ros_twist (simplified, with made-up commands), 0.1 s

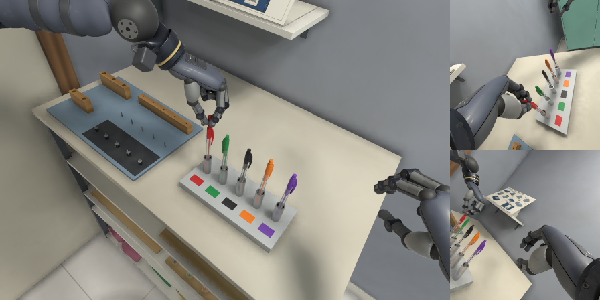R 536 -258 241, 55 49 -68, 50 46 73, 22, tips 15 28 125, 23 66 125, 7 66 126, -10 40 66, -21 39 60. L 547 86 191, -1 -12 -99, -70 71 -8, 0, tips 15 -41 124, 24 -54 125, 6 -55 125, -10 -40 65, -22 -39 58. Base. Camera 214 -182 553, 58 38 -72, 61 -79 8

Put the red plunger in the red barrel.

right_twist: {linear: {x: 0.000, y: 0.000, z: 0.000}, angular: {x: 0.00, y: 0.00, z: 0.00}}
right_gripper: {position: 0.022}
right_thumb: {thumb_x: 0.000, thumb_y: 0.000, thumb_z: 0.000}
right_index: {index_x: 0.000, index_y: 0.000, index_z: 0.000}
right_middle: {middle_x: 0.000, middle_y: 0.000, middle_z: 0.000}
right_ring: {ring_x: 0.000, ring_y: 0.000, ring_z: 0.000}
right_little: {little_x: 0.000, little_y: 0.000, little_z: 0.000}
left_twist: {linear: {x: 0.000, y: 0.000, z: 0.000}, angular: {x: 0.00, y: 0.00, z: 0.00}}
left_gripper: {position: 0.003}
left_thumb: {thumb_x: 0.001, thumb_y: 0.040, thumb_z: 0.003}
left_index: {index_x: 0.000, index_y: -0.032, index_z: -0.003}
left_middle: {middle_x: 0.000, middle_y: -0.041, middle_z: 0.006}
left_ring: {ring_x: 0.000, ring_y: 0.000, ring_z: 0.000}
left_little: {little_x: 0.000, little_y: 0.000, little_z: 0.000}
cmd_vel: {linear: {x: 0.000, y: 0.000}, angular: {z: 0.00}}
